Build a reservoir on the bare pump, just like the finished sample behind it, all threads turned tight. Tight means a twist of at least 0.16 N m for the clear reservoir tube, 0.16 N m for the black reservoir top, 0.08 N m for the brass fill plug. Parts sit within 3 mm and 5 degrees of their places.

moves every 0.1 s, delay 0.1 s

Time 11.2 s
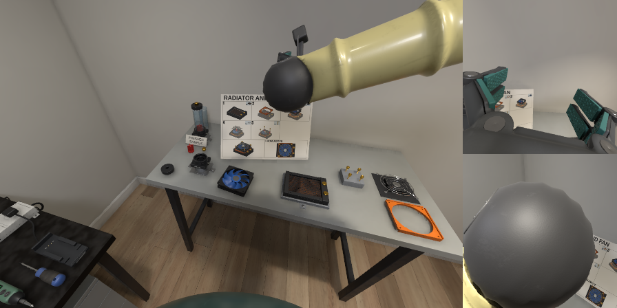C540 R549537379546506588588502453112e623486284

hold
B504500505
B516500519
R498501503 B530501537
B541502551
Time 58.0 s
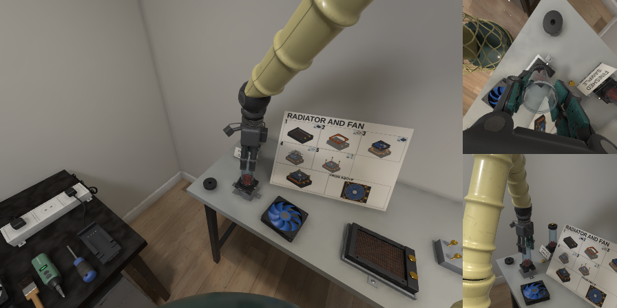C540 R513611369499600500528500596047e550469293

R499501500500544499500
R500501500500533499500
R500501500500525499500
R500501500500518499500e482501496
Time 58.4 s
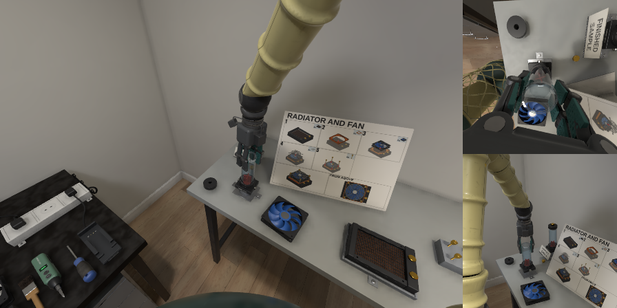C540 R513611369499600500581501558047e533468288

R499501500500513499500
R499501500500507499500
R499501500500503499500
hold
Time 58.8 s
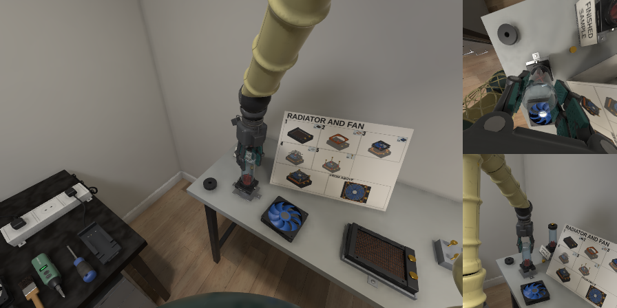C540 R513612369500600500591500541047e528469286

hold
R500500500500500500500
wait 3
R500500500500500500521
hold
hold
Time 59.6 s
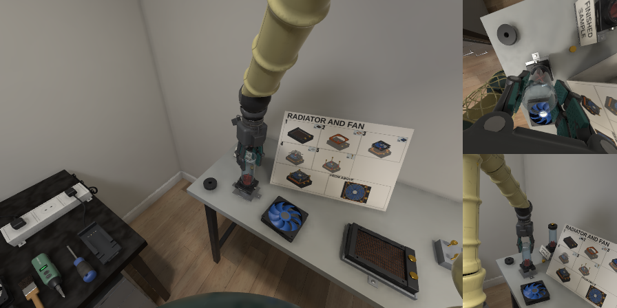C540 R513612369500600500591500541053e528469286

hold
hold
hold
R499488500500495500500
R498477500500487500500
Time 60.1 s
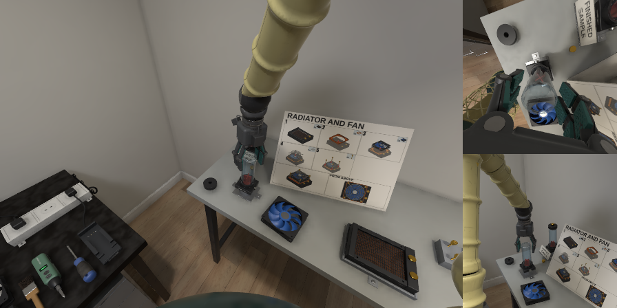C540 R513612369500600500591500541068e528469286

R495470499501473500500
R489471499502460500500e535491492
R479482501504454500500e537494499
R470495502508452501503e531499506
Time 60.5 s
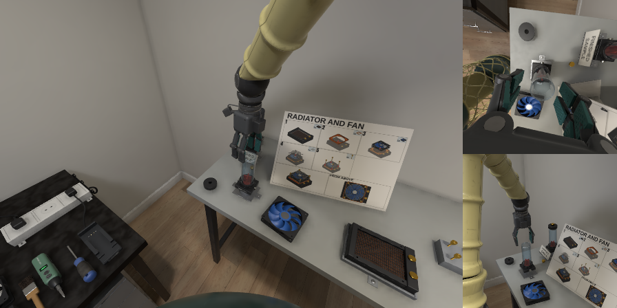C540 R509599369500600502563498578068e537465281

R466506503511451501500e524502509
R468512503514452500500e520504512
R472516505515452498500e515506515
R474518506515452497505e510508518
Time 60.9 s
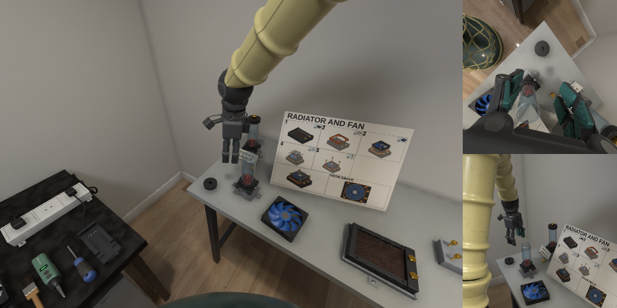C540 R497601370495599515503485599068e548465285

R474521505511452494500e509513525
R475522505506452491500e510518534
R477525505500452489500e516527546
R480527504495452487500e520536555
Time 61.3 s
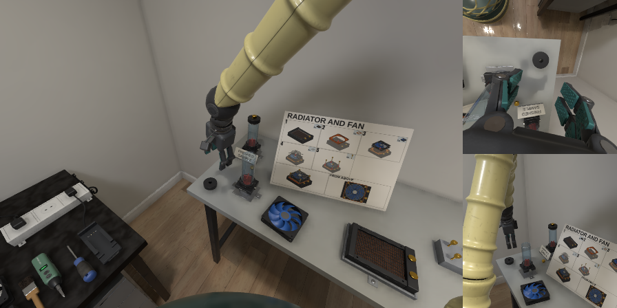C540 R486610372489596524435474571073e552471296

R483529503492452487500e521544559
R486531503491453489500e517548557
R489532502491455492500e513548550
R492532501493459495500e509544541
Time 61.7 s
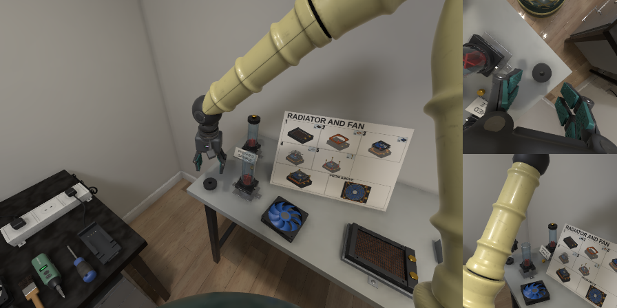C540 R477624374497600506400497501073e560489320

R495528500496469497500e505533529
R497522500499481499500
R499512500500491500500
hold
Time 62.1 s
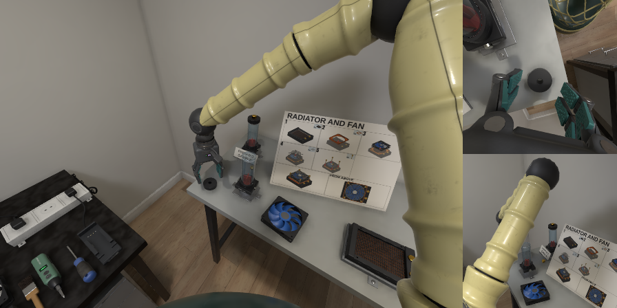C540 R475635374500600500408500461073e562504334

hold
hold
R500513499
R500527499
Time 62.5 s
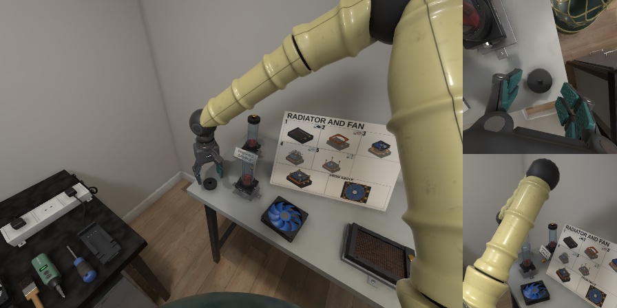C540 R475636374500600500408500461073e562505335

R500529500
R500522500e494511508
R500512500
hold
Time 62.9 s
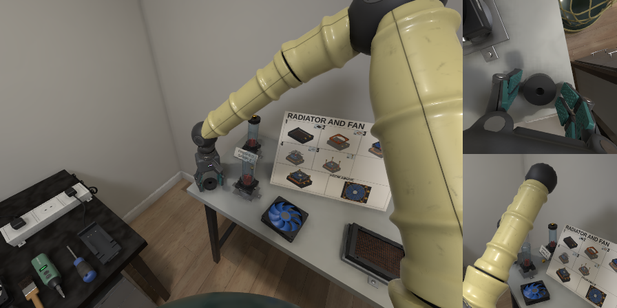C540 R476647374500600500408500461073e558509338

R500500500
R500499499500500500460
R500499500500500500460
R500500500500500500460
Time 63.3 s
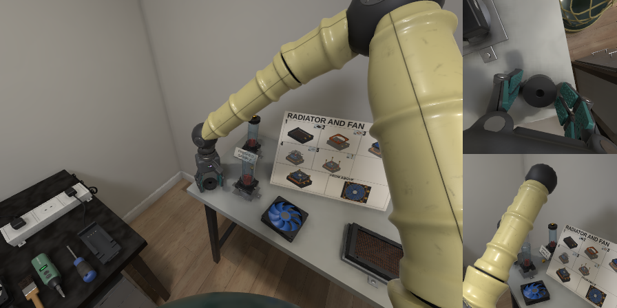C540 R476647374500600500408500461064e558510339

R500501500500500500460
R500500500500500500490
R500500500500500500490
R500500500500500500490
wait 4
R500494500
R500486500
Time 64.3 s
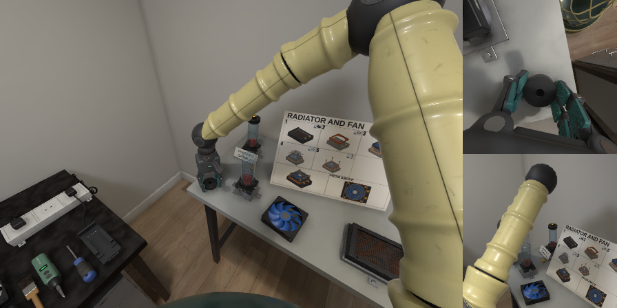C540 R476647374500600500408500461053e558509338

R500479499
R500477499e509491493
R499485500
hold
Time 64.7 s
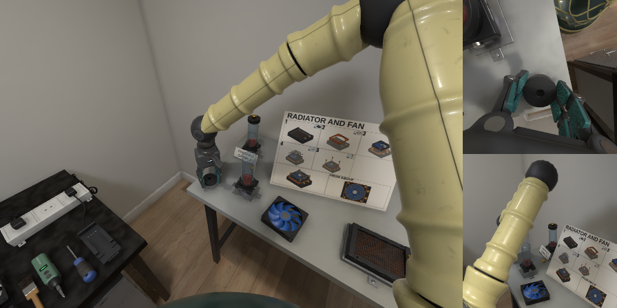C540 R476639374500600500408500461053e560506336

hold
hold
R501489500501490500500
R502478500502479501500
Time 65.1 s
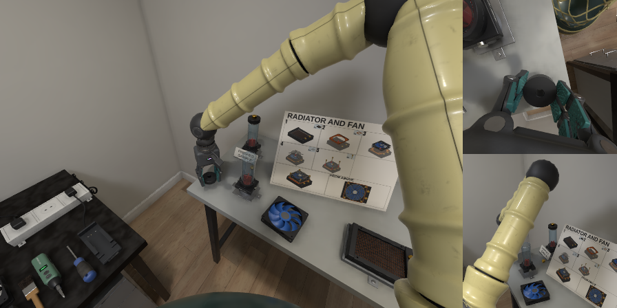C540 R476638374500600500408500461053e561506335

R504469500504467502500e531497494
R507466499508457502500e539498492
R509466500512452502500e541495488
R509467500515451501500e540493484
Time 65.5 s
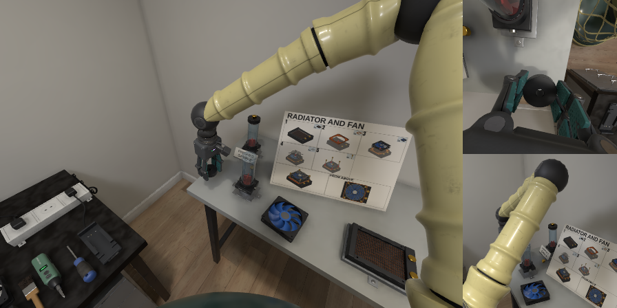C540 R477627374497600506436503423053e573504333

R510467500517451498500e538493483
R512469500518452495500e537495482
R513470500517452492500e535497483
R514472499514452489500e535504488
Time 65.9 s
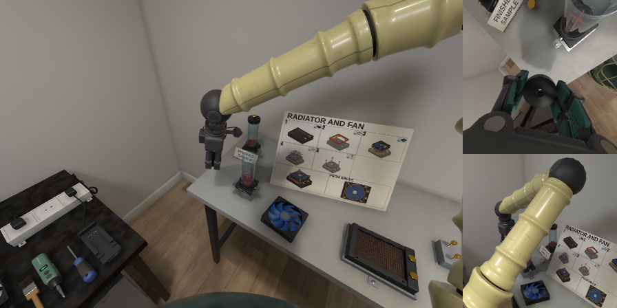C540 R482612374488596525505526404053e590501326

R515474499507456487500e533513496
R515479498501461486500e526515500
R515482499498463486500e519514501
R516482498496463486500e516513502
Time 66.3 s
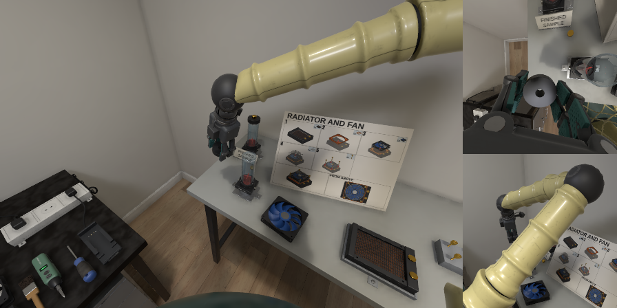C540 R489601374486595528568530433053e604505323

R518483497494463486500e513514504
R521487496492462488500e514516504
R524489496491460489500e516518504
R527492495491458491500e518521504
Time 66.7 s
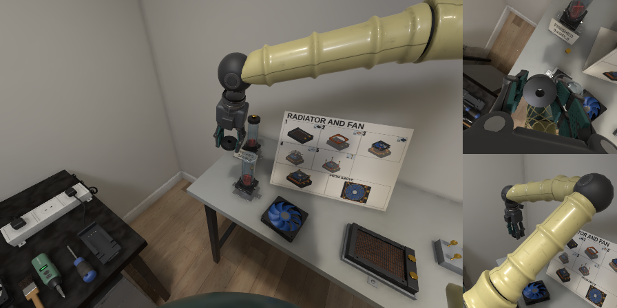C540 R497594372493599515598510480053e611511324

R530498493491456493500e521523503
R529506493493459495500e521524502
R521512495496469497500
R511513496498481499500
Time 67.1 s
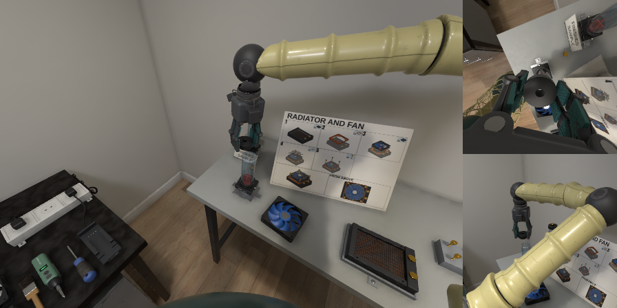C540 R510593370499600502591500543053e621521325

R503507498499491499500
hold
hold
hold
